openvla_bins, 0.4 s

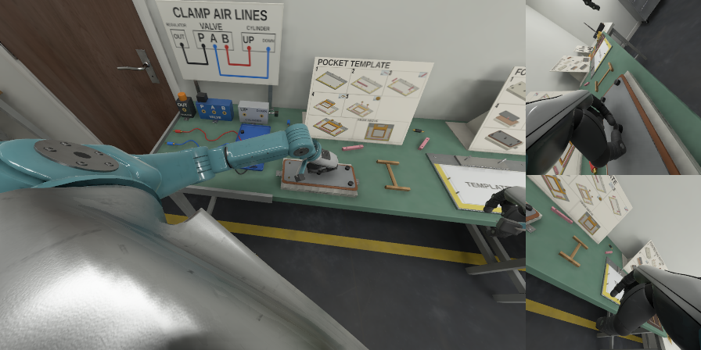R 521 102 399, 23 59 78, 47 -76 44, 29, tips 15 16 125, 16 77 126, 6 44 74. L 203 -13 633, 3 36 93, -100 9 0, 4, tips 17 -32 106, 19 -58 108, 7 -44 63. Base. Head 38 54. Camera 536, 0 -59 -81

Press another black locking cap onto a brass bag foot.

128 128 128 128 128 128 78 128 128 128 128 128 128 128 128 128 128 127 126 128 128 128 32 128 130 128 127 123 128 128 128 133 128 128 128 128 128
